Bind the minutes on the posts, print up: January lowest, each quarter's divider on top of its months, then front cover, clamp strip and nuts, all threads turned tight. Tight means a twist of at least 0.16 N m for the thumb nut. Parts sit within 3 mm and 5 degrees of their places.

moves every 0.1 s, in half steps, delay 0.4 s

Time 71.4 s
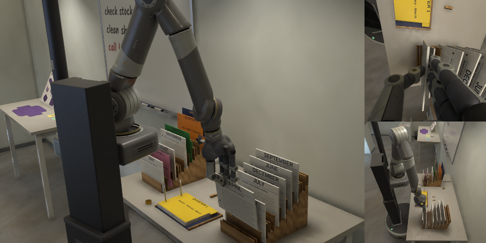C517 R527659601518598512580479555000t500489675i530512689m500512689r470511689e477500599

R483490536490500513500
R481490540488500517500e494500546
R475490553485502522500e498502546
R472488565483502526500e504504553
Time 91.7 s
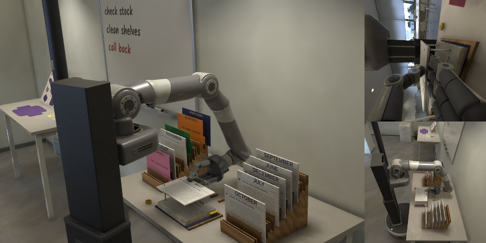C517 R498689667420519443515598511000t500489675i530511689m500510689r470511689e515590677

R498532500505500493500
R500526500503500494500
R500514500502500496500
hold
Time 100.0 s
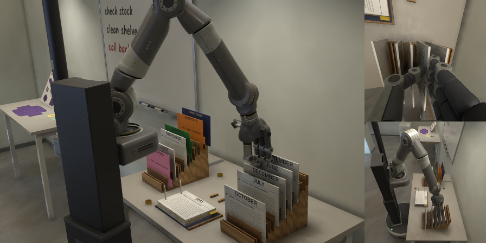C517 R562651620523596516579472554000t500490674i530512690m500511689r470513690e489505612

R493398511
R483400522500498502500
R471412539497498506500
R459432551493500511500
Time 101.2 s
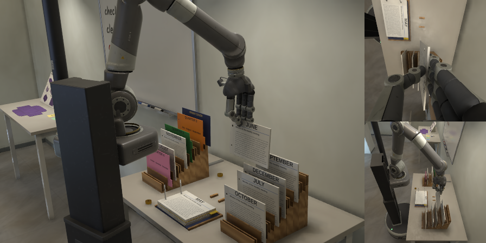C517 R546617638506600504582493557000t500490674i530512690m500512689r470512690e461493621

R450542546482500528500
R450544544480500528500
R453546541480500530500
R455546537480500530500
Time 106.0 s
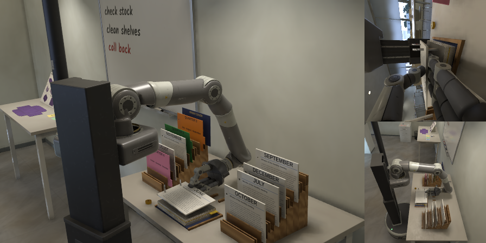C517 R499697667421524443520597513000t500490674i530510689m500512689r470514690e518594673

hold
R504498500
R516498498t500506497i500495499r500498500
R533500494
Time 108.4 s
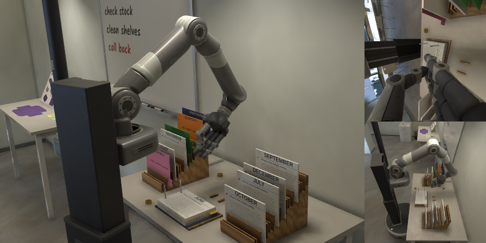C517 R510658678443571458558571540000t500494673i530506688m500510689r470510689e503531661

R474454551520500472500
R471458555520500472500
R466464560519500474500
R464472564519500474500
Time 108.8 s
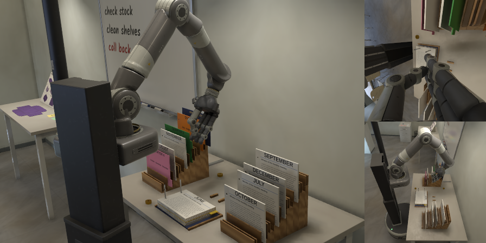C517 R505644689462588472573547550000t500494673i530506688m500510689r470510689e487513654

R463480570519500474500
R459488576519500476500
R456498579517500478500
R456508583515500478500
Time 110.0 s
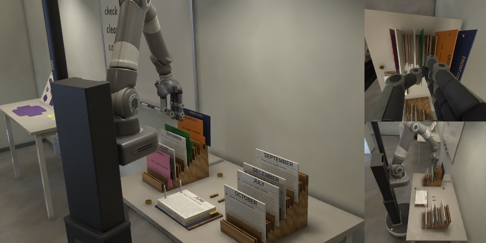C517 R480635737516598510581481555000t500494673i530506688m500510689r470510689e455502658

hold
hold
Rt500494502
hold
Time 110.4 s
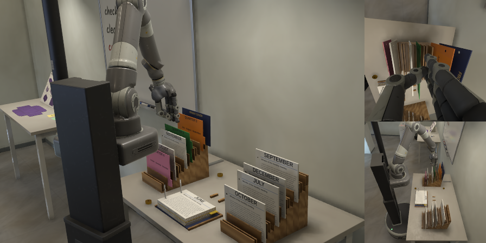C517 R476640745522596515580473554000t500494673i530506688m500510689r470510689e451504664

hold
Rt500495502
Rt500495501
Rt500495501
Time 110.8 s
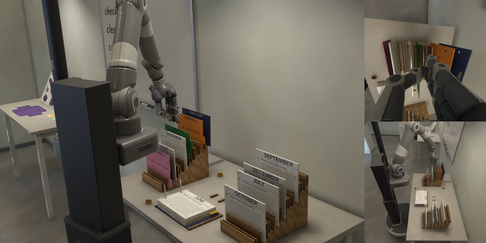C517 R476640745522596516580473554000t500492673i530506688m500510689r470510689e451504664

Rt500495501
Rt500496501
hold
hold
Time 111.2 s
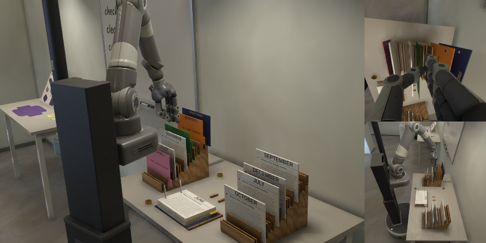C517 R476640745522596516580473554000t500486675i530506688m500508689r470510689e451504664

R499508494500506500500
R499518488500512498500
R499526490498510498500
R500530496
R502532502500500500500
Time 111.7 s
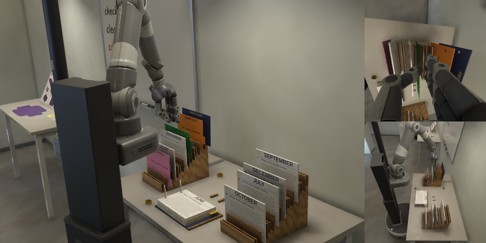C517 R476640745522596515580473554002t500482676i530506688m500508689r470510689e451504664

R504532502502496500500
R508528503500492500500
R509522505500488500500
R507512505
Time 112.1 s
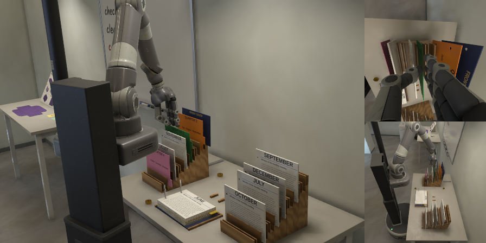C517 R476644743524596513582472549002t500482676i530506688m500508689r470510689e450506668

hold
Rt500499500
Rt500498500
Rt500507499
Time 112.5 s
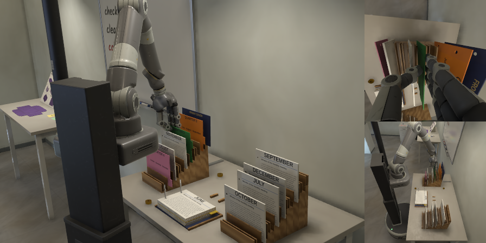C517 R478651744523596515580472554002t500482676i530506688m500508689r470510689e452509671

Rt500516494
hold
Rt500517491
Rt500517490
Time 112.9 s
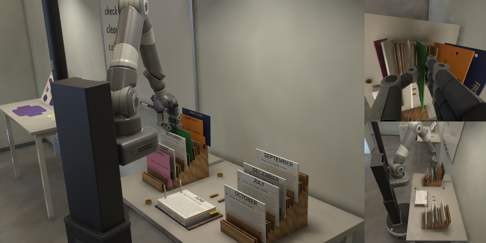C517 R478652744523596515579472555003t500481676i530506688m500508689r470510689e452509672

Rt500517490
R500498500500498500500t500517490
hold
Ri500494498
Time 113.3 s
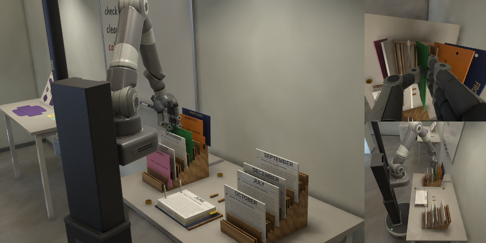C517 R478652744523596515579472554000t500489674i530510689m500509689r470510689e452509672

hold
hold
R502500500i500490498
hold
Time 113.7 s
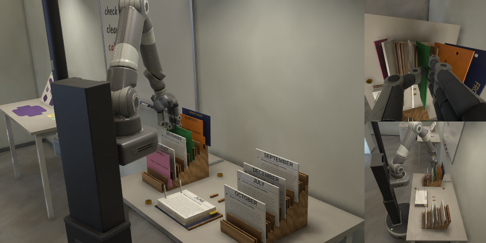C517 R478652744523596515579473555000t500493671i530512690m500511689r470512689e452509672

R500496500
R496478498i500493498m500496499
R495454495
R497428496i500492498
R500406496
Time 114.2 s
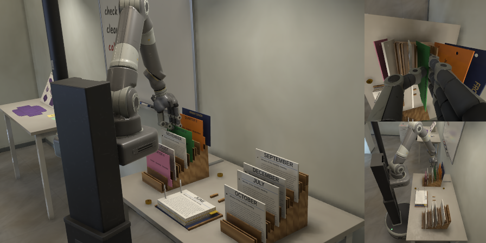C517 R478652744522596515579473554000t500493671i530512690m500511689r470512689e452509672

R507396489
R513396479i500494498r500494499
R523406462498500504500i500496499m500495499r500491498
R531422447493500507500i500497499
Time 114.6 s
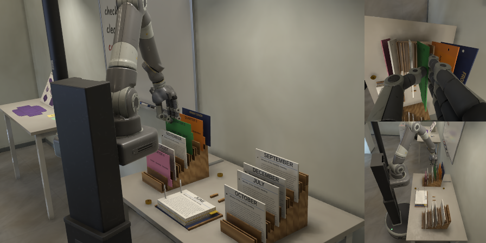C517 R477640744523596515579473554000t500493671i530510689m500511689r470514690e451505665

R539452432488500515500i500498500r500489498
R540478422483500522500i499498499r501491498
R540498420481500526500i499498499r501491498
R538508422478502528500
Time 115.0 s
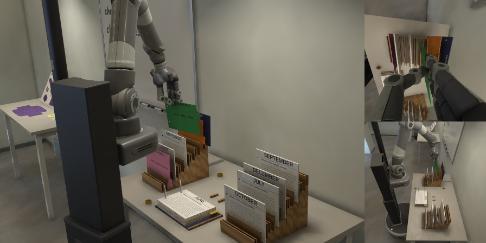C517 R481618737521597515579474555000t500493671i530507688m500512689r470516690e449497649

R536514424478502528500
R533518425480500530500
R531522425480500530500
R531524427478500528500
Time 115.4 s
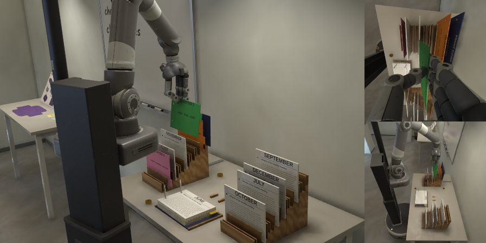C517 R489614720505600504582494557000t500494671i530511689m500512690r470513690e451495640

R531528431478500528500
R526534435478500528500
R524540438478500528500e569534531
R519544440478500530500
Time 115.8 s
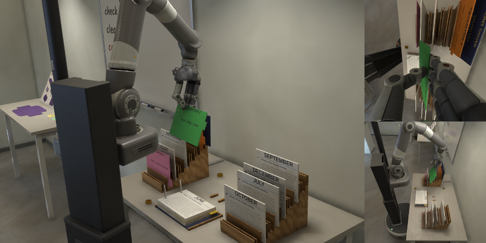C517 R494617706486599491581517556000t500494671i530511689m500513690r470513690e459496642

R517548446478500530500
R512554451478500528500
R507560457480500528500
R503564460480500528500
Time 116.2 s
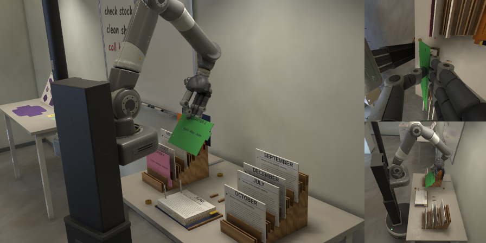C517 R500626689463589474573545551000t500495671i530511689m500513690r470513690e471502648

R498570464478500528500
R495576471479500526500
R493580475481500526500
R491582477483500526500
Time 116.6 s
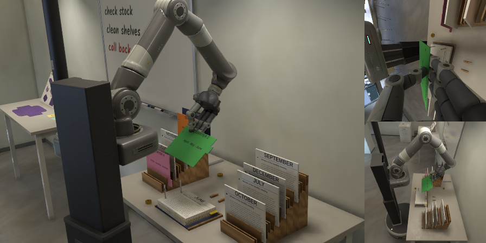C517 R502638678444574462561568542000t500495671i530511689m500513690r470513690e488514656

R489588476483500526500
R489590478483500524500
R490586483485500520500
R494578487488500515500
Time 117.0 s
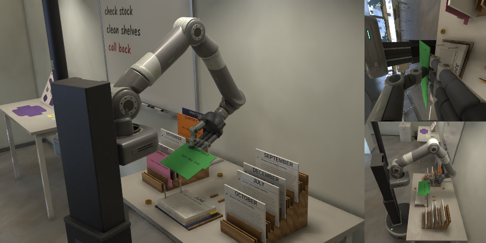C517 R501655671431554452544584530000t500495671i530511689m500513690r470513690e503534665

R495558491493500507500
R499538496498500504500
R498518498
hold
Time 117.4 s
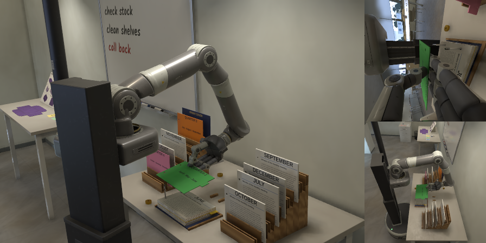C517 R498674667423534446528594519000t500495671i530511689m500513690r470513690e514561672

hold
hold
hold
R500508502498498502500
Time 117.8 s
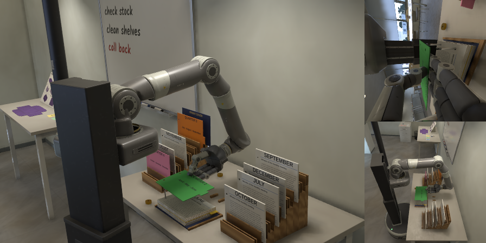C517 R498681666422530446525595517000t500495670i530511689m500513690r470513690e516573673

R500516504494498503500
R499520506492498503500
R500520504494498503500
R500518502496498503500
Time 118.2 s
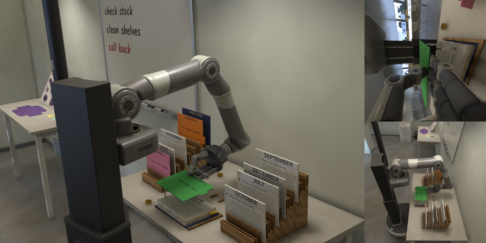C517 R498681666422530445525595517000t500495670i530511689m500513690r470513690e516573673

R500516500
R502512500
R504508502
R504508502
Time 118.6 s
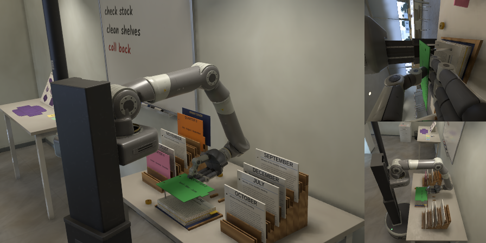C517 R498685667422526443523597513000t500495670i530511689m500513690r470513690e516580675

R502508500
hold
hold
hold
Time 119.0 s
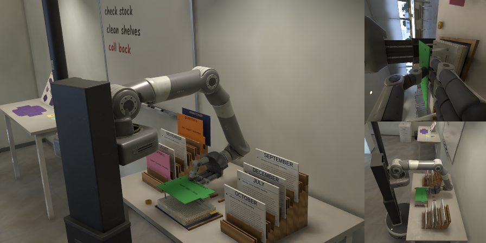C517 R498688667422525442522597512000t500495671i530511689m500513690r470513690e516584676

R500510500502502496500
R500520500505502493500
R498524498505500493500
R498526500505500493500
R500526500505500491500
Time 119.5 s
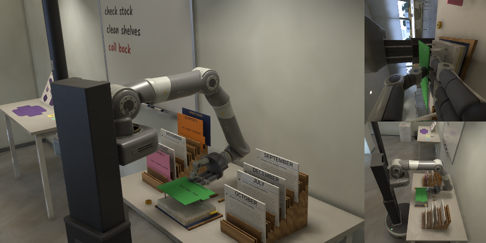C517 R498688667422525442522597512000t500495671i530511689m500513690r470514690e516585676

R500520500503502492500
R500510500
R502504500502500498500
hold
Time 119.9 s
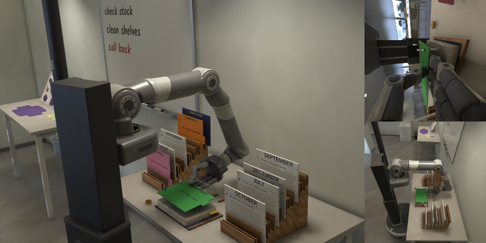C517 R498694667423531443527595515000t500495670i530511689m500513690r470514690e516585676

hold
R518498498
R535498496t500508496
R547500494
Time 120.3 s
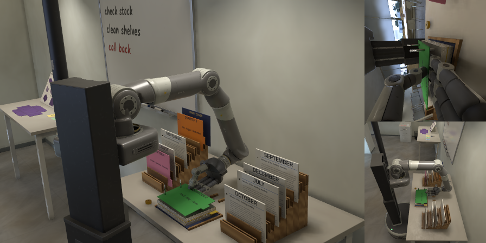C517 R498697667424534444530594516000t500495670i530511689m500513690r470514690e516586676

R553500492i500494498
R551498492t500507496
R541496495i500498500
R531484496503500494500
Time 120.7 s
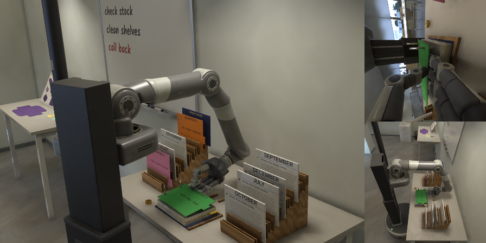C517 R499697667424534445530594517000t500495670i530511689m500513690r470514690e516586675

R521468494507500489500
R518448488512500483500
R516432482517498478500
R517422476517498474500
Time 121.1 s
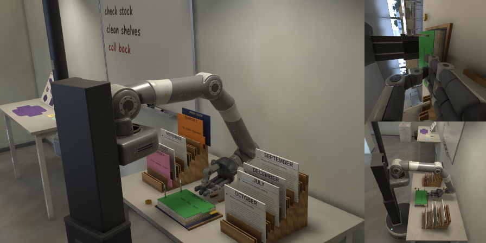C517 R511696665424535445530594517000t500498669i530505687m500512690r470508688e518590672

R518420472517500474500
R520418470519500476500
R520418468519500476500
R518418466517500474500
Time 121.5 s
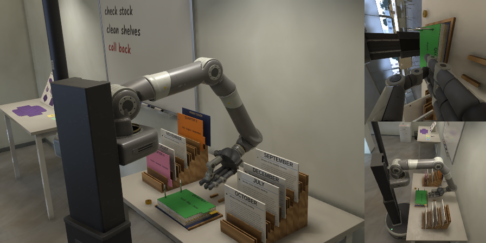C517 R515688663428546448539589524000t500498669i530506688m500513690r470508688e518570669

R518420466517500474500e447388437
R521426464519500476500
R523432462519498476500
R525440459517498474500
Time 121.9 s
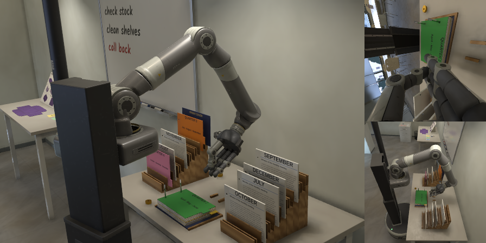C517 R520671657440566456556575536000t500498669i530506688m500513690r470508688e511540659

R525448457520500472500
R526458455520500472500
R528466449520500472500
R531476447520500472500
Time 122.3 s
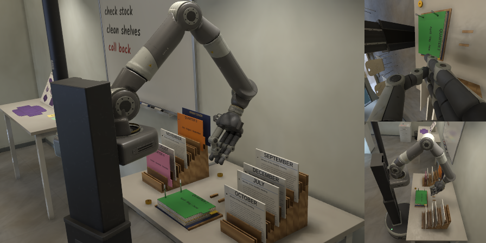C517 R525652648457585468570553547000t500498669i530506688m500513690r470508688e498517645

R531486447522500472500
R533498446522500472500
R533508444520498472500
R533514444520498470500
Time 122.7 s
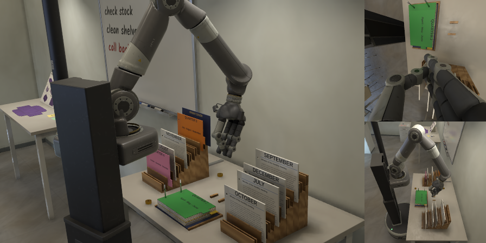C517 R531643638477596482579529554000t500498669i530506688m500513690r470507688e484503632

R533516444522500470500
R531518445519500474500
R528520451517500478500e510506451
R520522466512500483500e515510460
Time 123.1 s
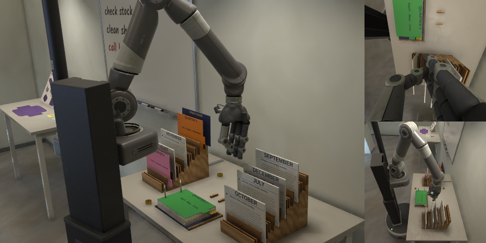C517 R538642628495600496582506556000t500498669i530505688m500513690r470507688e476498622

R512522481507500489500
R505512493503500494500
R500504498
hold
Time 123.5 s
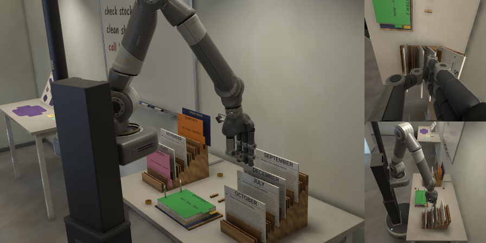C517 R546646615518598512581479555000t500498669i530505688m500513690r470507688e476499611

R500500502
Rt500493504
hold
Rt500493504
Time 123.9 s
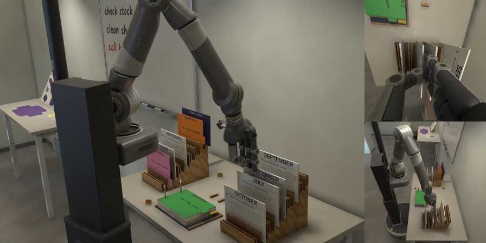C517 R548649612523596515579473555000t500498669i530505688m500513690r470507688e478500606

Rt500493503
Rt500494502
Rt500494502
Rt500495502
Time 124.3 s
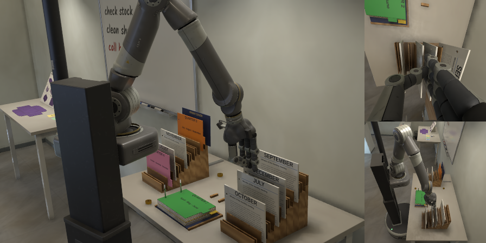C517 R548649612523596515579473555000t500494671i530505688m500511689r470507688e479500606

Rt500495501
Rt500495501
Rt500496501
Rt500495501
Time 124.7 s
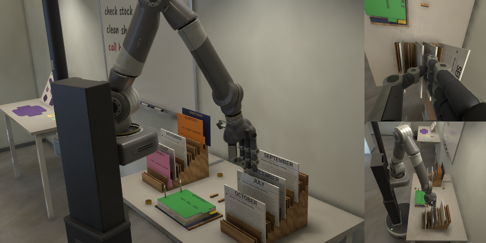C517 R548649612523596515579473555000t500488674i530505688m500507689r470507688e479500606

Rt500495501
hold
R500502500
R504510500500502500500
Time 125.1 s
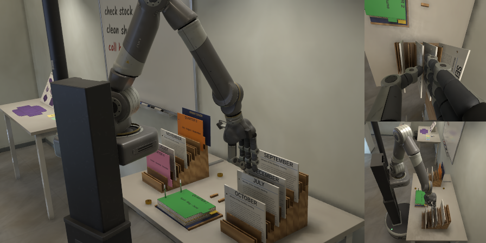C517 R548649612523596515579473555001t500482675i530505688m500507688r470507688e479500606

R510520499502506500500t500499500
R510524499502506500500
R508526499500504498500
R504524499500502498500
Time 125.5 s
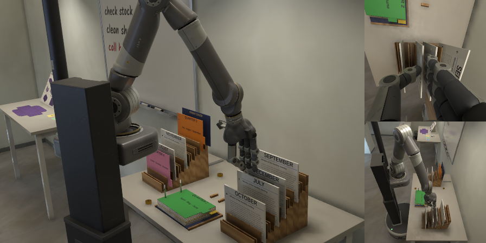C517 R548649612523596515579473555005t500478676i530505688m500507688r470507688e479500606

R500526498
R500526498
R496524498500498500500
R493520495500494500500
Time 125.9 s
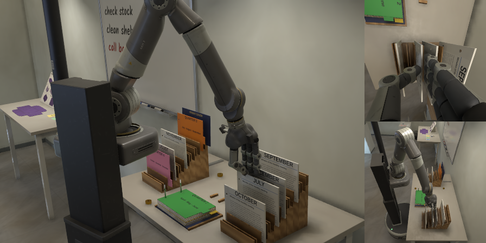C517 R550654612523596515581472552006t500477676i530505688m500507688r470507688e484503604

R491518495500494500500
R495510495500496500500
hold
Ri500498499
